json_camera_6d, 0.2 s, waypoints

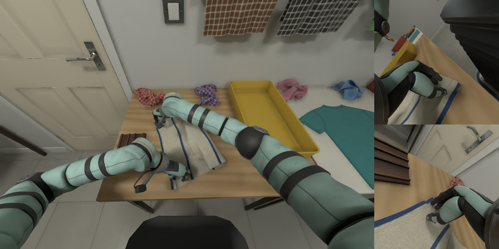R -129 -7 667, 0 62 78, -73 -54 43, 22, tips 11 21 105, 20 57 108, 3 56 107. L -32 198 503, 0 62 78, -100 3 -3, 20, tips 12 -23 106, 19 -56 107, 3 -56 107. Base. Head 0 43. Camera 543, 0 -62 -78
{"right": {"position": [-0.129, -0.007, 0.667], "rotation": [-0.685, 0.573, -0.450, -0.729, -0.537, 0.426], "gripper": 0.022, "thumb": [0.011, 0.021, 0.105], "index": [0.020, 0.057, 0.108], "middle": [0.003, 0.056, 0.107]}, "left": {"position": [-0.032, 0.198, 0.503], "rotation": [0.039, 0.780, -0.624, -0.999, 0.029, -0.027], "gripper": 0.020, "thumb": [0.012, -0.023, 0.106], "index": [0.019, -0.056, 0.107], "middle": [0.003, -0.056, 0.107]}, "base": [0.000, 0.000, 0.000], "head": [-0.001, 0.750]}

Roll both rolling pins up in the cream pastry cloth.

{"right": {"position": [-0.130, -0.007, 0.667], "rotation": [-0.685, 0.571, -0.452, -0.728, -0.536, 0.427], "gripper": 0.049, "thumb": [0.012, 0.007, 0.104], "index": [0.019, 0.070, 0.106], "middle": [0.003, 0.067, 0.106]}, "left": {"position": [-0.032, 0.198, 0.503], "rotation": [0.039, 0.780, -0.624, -0.999, 0.028, -0.028], "gripper": 0.048, "thumb": [0.012, -0.008, 0.104], "index": [0.018, -0.069, 0.105], "middle": [0.003, -0.068, 0.105]}, "base": [0.000, 0.000, 0.000], "head": [0.000, 0.750]}
